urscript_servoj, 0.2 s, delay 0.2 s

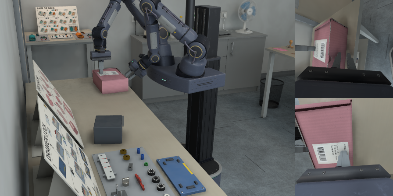R joints -4 36 3 103 -30 47 -52, 464 -174 90, 0 0 -100, 99 -17 0, 0. L joints -49 64 7 129 -148 54 86, 326 -136 38, 60 -45 -66, -69 12 -72, 18. Torso joints 533. Base. Camera 1228 1613 659, -48 -80 -35, -86 51 1
servoj([-0.0669, 0.6325, 0.0521, 1.7933, -0.5247, 0.8246, -0.9099]) # right
rq_move(255) # right
servoj([-0.8551, 1.1253, 0.1216, 2.2526, -2.5756, 0.9469, 1.4967]) # left
rq_move(214) # left
set_torso([0.533])
set_base([0.000, 0.000, 0.0000])

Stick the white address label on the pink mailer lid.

servoj([-0.0931, 0.5794, 0.0424, 1.9180, -0.5406, 0.7672, -0.8557]) # right
servoj([-0.8558, 1.1247, 0.1217, 2.2523, -2.5755, 0.9477, 1.4961]) # left
rq_move(213) # left
